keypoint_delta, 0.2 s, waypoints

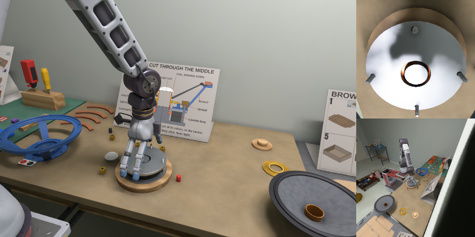R -88 431 573, -1 100 0, 26 0 96, 126, tips 18 -96 131, 18 96 133, -18 96 133, -18 -96 133. Base. Camera 488, 2 45 89, 100 -5 0

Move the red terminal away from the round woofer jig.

R500498500t500500500i500501500m500501499r500499500 B500500500
